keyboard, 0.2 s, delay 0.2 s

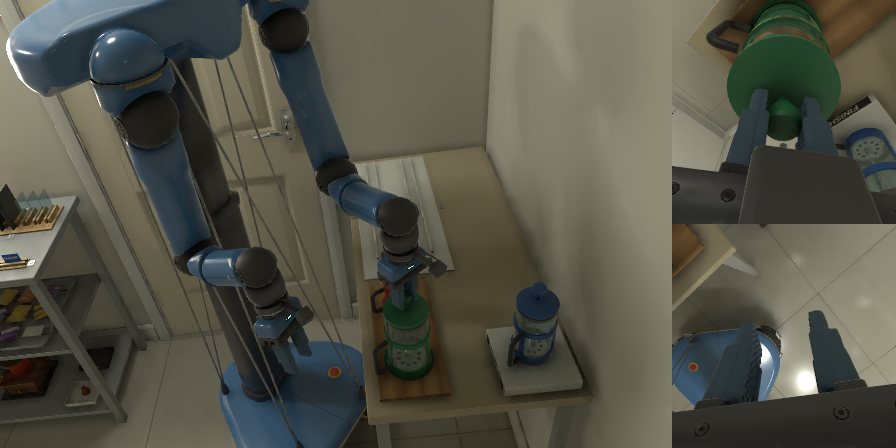R -190 920 711, 19 96 -22, -47 -10 -87, 39. L 36 912 843, 1 100 -1, 78 0 63, 26. Base. Camera 1136, -8 63 77, 99 12 0

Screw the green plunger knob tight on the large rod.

L> a1 r1 s1 z10
